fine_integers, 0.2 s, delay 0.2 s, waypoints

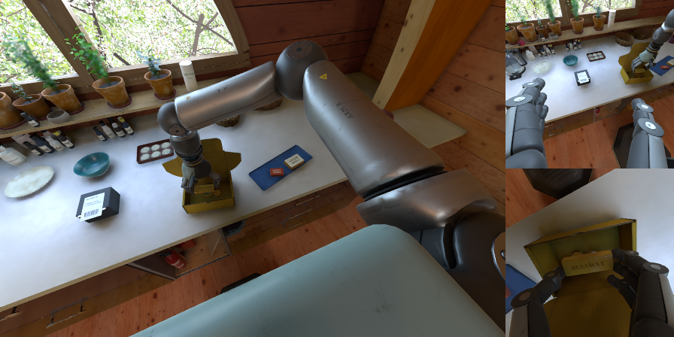R 521 15 110, 4 0 -100, 33 95 2, 70, tips 0 -46 145, 23 40 147, 0 42 147, -23 35 147. L 241 471 428, 82 -24 -52, -33 -94 -9, 126, tips 0 76 145, 23 -74 147, 0 -74 147, -23 -74 147. Base. Head -21 51. Camera 123 -26 657, 58 -23 -78, -36 -93 0
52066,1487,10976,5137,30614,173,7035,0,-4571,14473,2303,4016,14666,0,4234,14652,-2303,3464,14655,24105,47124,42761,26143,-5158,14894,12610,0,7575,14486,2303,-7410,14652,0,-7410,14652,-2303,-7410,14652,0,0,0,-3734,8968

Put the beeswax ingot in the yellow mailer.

51425,1410,8576,5126,30616,162,5620,0,-3723,14450,2303,3319,14661,0,3495,14585,-2303,3472,14648,24102,47189,42732,26142,-5163,14908,12610,0,7576,14485,2303,-7410,14652,0,-7410,14652,-2303,-7410,14652,8,73,1,-3728,8966
